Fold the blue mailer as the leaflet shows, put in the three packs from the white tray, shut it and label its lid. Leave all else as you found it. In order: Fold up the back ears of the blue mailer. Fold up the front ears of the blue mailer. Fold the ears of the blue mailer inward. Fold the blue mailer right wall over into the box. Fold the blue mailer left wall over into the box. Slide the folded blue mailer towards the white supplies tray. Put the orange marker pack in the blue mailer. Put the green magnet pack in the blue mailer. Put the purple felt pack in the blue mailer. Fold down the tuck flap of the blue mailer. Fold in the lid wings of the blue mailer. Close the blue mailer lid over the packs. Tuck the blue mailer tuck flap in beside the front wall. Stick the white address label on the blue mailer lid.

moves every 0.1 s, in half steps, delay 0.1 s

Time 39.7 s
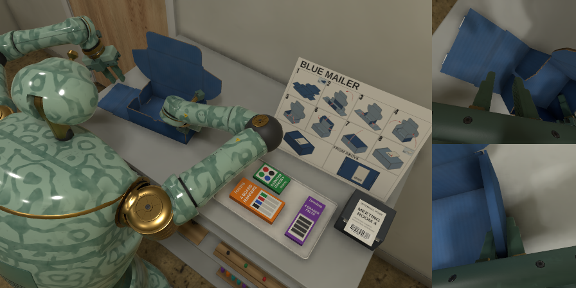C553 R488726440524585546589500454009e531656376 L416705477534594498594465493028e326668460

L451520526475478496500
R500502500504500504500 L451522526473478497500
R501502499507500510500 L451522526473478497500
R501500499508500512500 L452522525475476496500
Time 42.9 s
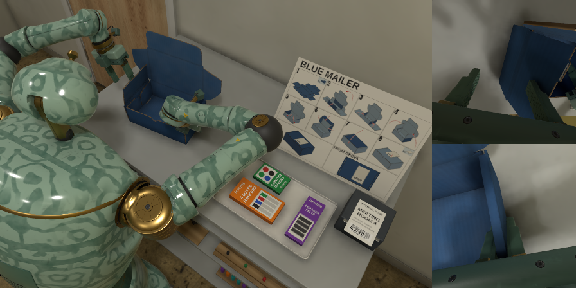C553 R488726440524585547589500454009e531656375 L428702470529595486584468456071e344666466

L539528478513496494500
L533542480520492490500
L526548484525490488500
L516546491527492497500
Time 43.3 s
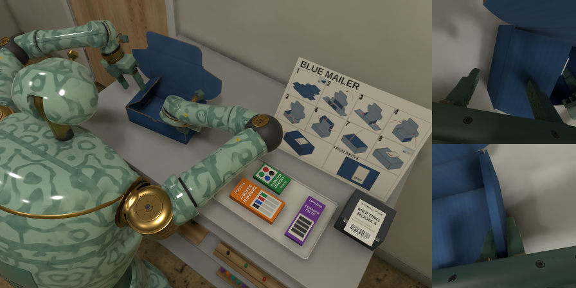C553 R488726440524585546589500454009e531656375 L436708466534594499584469456072e346670467

L510542496531494507492
L509540498533496516500
L508540500535496517486
L503534503533498513500
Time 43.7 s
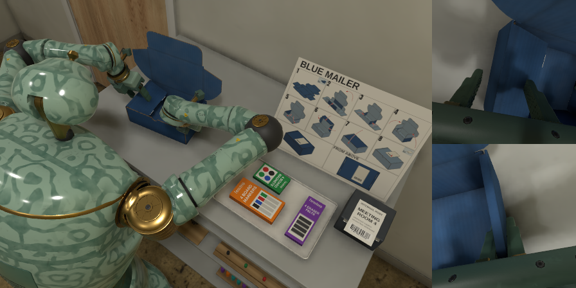C553 R488726440524585546589500454009e531656376 L439717465527593523588485454053e355671468

L495526507535498509484
L491514508528498501500
L488502511520500495486
L487496509512500495500
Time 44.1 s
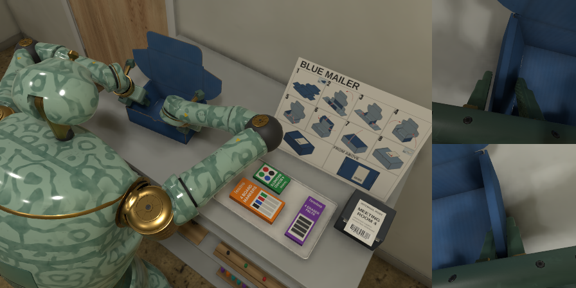C553 R488726440524585546589500454009e531656376 L439721467524587544589499454026e357672469

L487496509504500499486
L490496507
L491496505501498504490
L496492504501498504490
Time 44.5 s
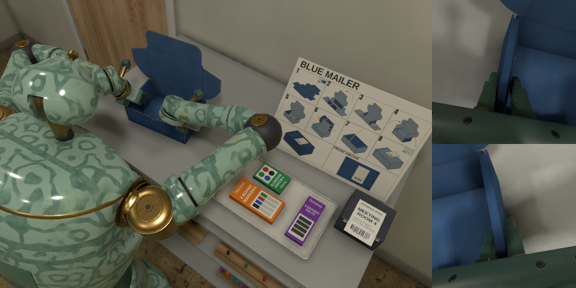C553 R487726441524585547589500454009e531656376 L437721467527585546588498453018e355672468

L496490504501500504491
L494492503503500503492
L496494501501500501493
L497494503
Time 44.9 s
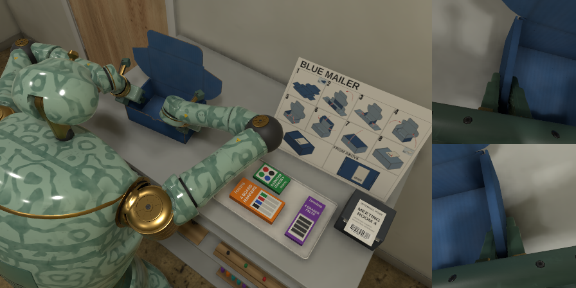C553 R487726441523585547589501454009e531656375 L437719467526585547588498453013e355671468

hold
hold
hold
hold
hold
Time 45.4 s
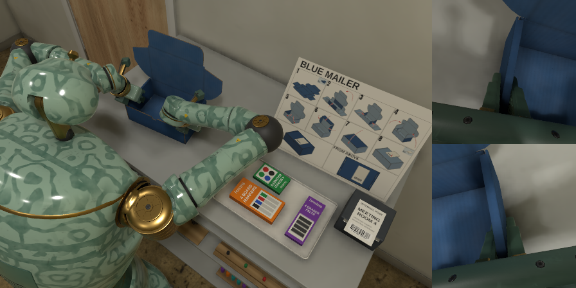C553 R487726441523585547589501454009e531656375 L437719468526585546588499453011e355671468

hold
hold
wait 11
L497492500
L497490500
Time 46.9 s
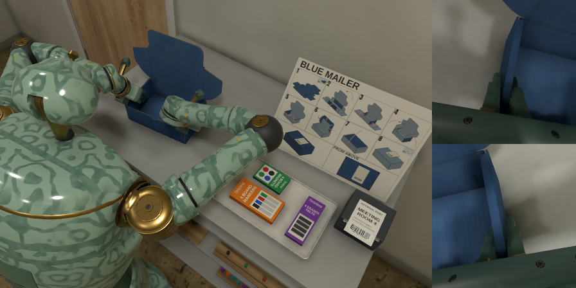C553 R487726441523585547589501454009e531656375 L437719468525585547588499453011e356670468

L499490501
hold
L497494500499500499490
hold
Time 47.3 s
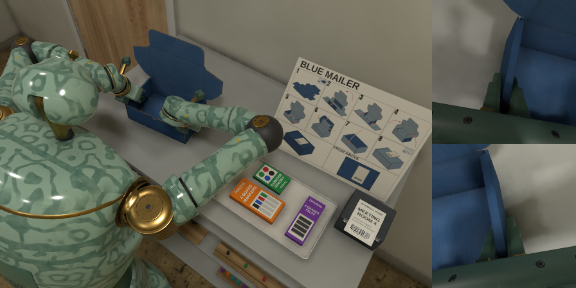C553 R487726441523585548589502454009e531656375 L437718468524585548589500454011e356670468

hold
hold
hold
L497520500
L497544500
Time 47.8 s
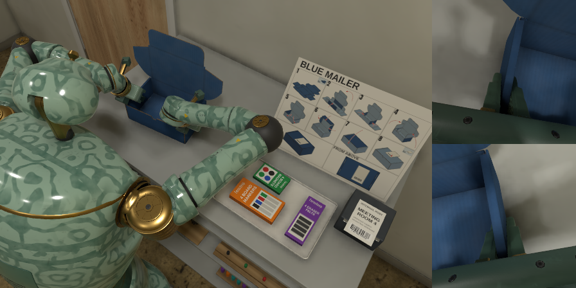C553 R487726440524585547588501453010e531656376 L437720468525585547589500454010e356671468

L497546500
L494546500
L497542500
L497534503
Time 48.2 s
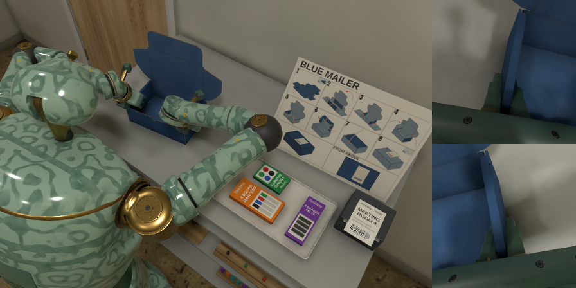C553 R487726440525585546588500453010e531656376 L437725467525584548588500453010e356675468

hold
hold
hold
R500490503501500499500 L499502501
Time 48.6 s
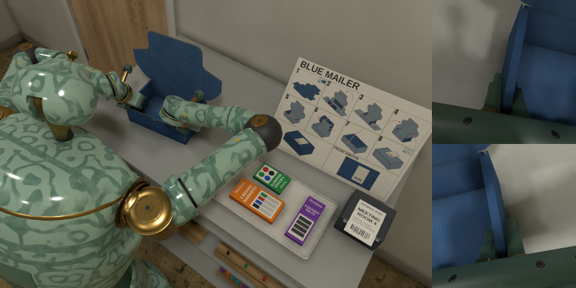C553 R487726440525585546588500453009e530656376 L437725467525584547589500453009e356675468

R499478501500500500500 L500484500500500500500
L500480500
R497488497
hold
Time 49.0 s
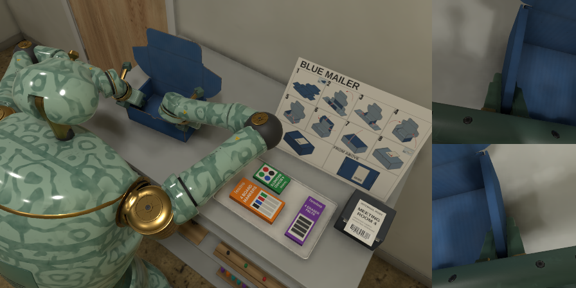C553 R487723440525585546588499453009e530654376 L437723467525584548588500453009e356673468

hold
B500499500
L500498497 B498493500
B494482500
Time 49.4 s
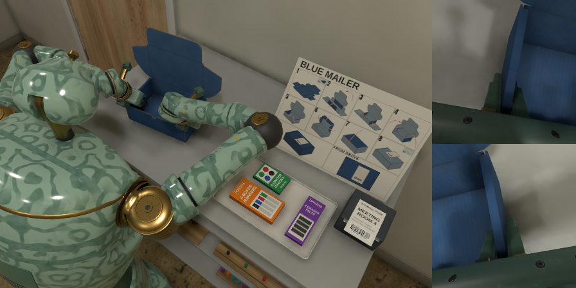C553 R488723440525585545588499453009e531654375 L438723467525585547588500453009e357673467

B491471500
B488461500
B486455500
B485452500
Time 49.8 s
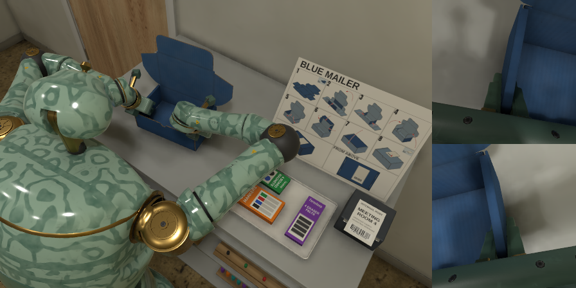C553 R500723427525585546588499453009e543654362 L450723454525585547588500453009e369673455

B486454500
B488459500
B490466500
B493478500
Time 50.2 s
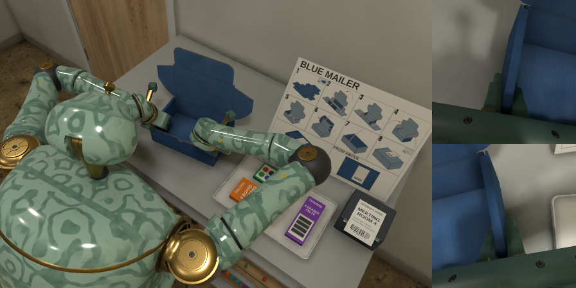C553 R513723413525585546588499453009e556654349 L463723440525584548588501453009e382673442

hold
hold
hold
hold
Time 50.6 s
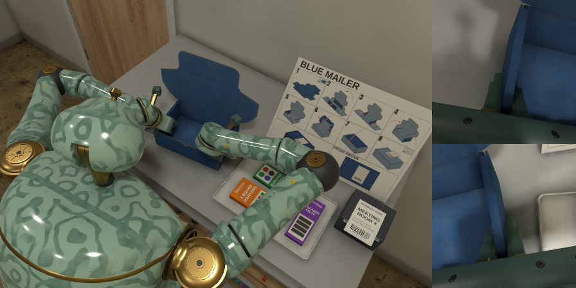C553 R514723412525585546588499453009e557654347 L464723439525585547588500453009e383673440

hold
hold
hold
hold
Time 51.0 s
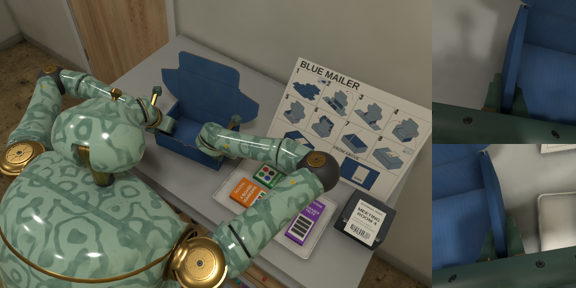C553 R514723412525585546588499453009e557654347 L464723439525584548588500453009e383673440

hold
R495504491500500500500 L495504491
R491510484 L491510484
R494512487 L494510487
R496510493 L496510493
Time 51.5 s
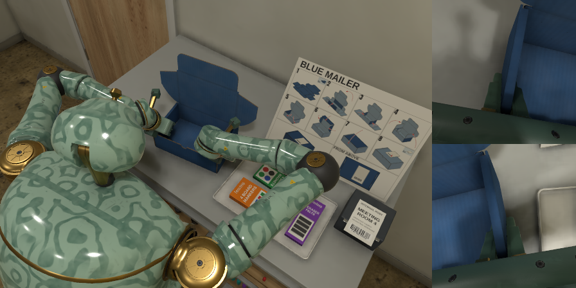C553 R513725410525585546588499453009e557655347 L463725437525584548589500453009e383674440

hold
R499500499 L499502499
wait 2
R500498500501500499523 L499498499500500500523
R500490500500500500500 L499490499
